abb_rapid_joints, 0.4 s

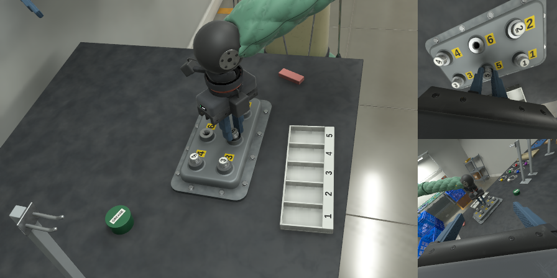R joints 18 24 2 103 -96 70 -34, 814 -271 286, 47 84 -27, 80 -54 -27, 110. L joints 71 26 -91 69 -104 75 -74, 917 124 63, 0 0 -100, -87 50 0, 19. Torso joints 836. Camera 1468 388 718, -58 -34 -74, -35 92 -15
T_ROB_R: MoveAbsJ [17.8,24.0,1.5,103.0,-96.1,70.4,-33.7], vmax, fine, tool0;
T_ROB_R: g_MoveTo 110.0;
T_ROB_L: MoveAbsJ [70.6,25.6,-91.1,69.2,-103.6,74.5,-74.2], vmax, fine, tool0;
T_ROB_L: g_MoveTo 18.6;
Set_torso [835.5];

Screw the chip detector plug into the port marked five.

T_ROB_L: MoveAbsJ [72.2,25.4,-94.1,69.1,-101.5,73.1,-126.8], vmax, fine, tool0;
T_ROB_L: g_MoveTo 0.0;
